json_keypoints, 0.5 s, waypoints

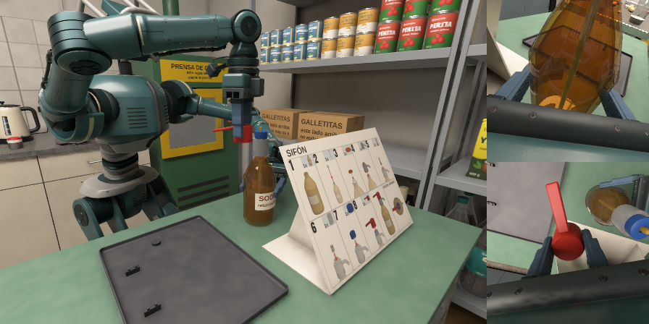R 530 -116 286, 0 0 -100, -10 100 0, 42. L 532 -12 98, 4 -97 -25, -100 -4 -1, 92. Base. Camera 783 -618 382, -43 86 -29, 89 45 1
{"right": {"points": [530.5, -116.1, 406.3, 533.2, -146.7, 286.3, 527.1, -85.4, 286.4]}, "left": {"points": [527.5, 104.3, 128.1, 476.3, -14.0, 97.5, 588.4, -9.6, 98.4]}, "base": [0.0, 0.0, 0.000]}

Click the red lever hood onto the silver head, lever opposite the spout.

{"right": {"points": [533.0, -38.2, 477.6, 550.3, -57.3, 357.5, 514.4, -19.6, 357.6]}, "left": {"points": [527.3, 104.4, 128.1, 481.1, -13.7, 97.5, 583.4, -9.6, 98.6]}, "base": [-0.3, -0.1, 0.000]}
